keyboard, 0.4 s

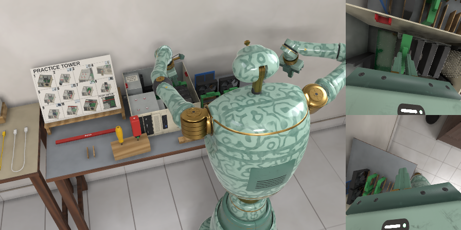R 517 1159 1415, 22 94 25, 75 1 -67, 0. L -57 1286 1548, 26 96 5, 23 -1 -97, 11. Base. Camera 2238, -4 70 71, 100 6 0

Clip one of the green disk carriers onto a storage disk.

L> d1 r7 s1 x11
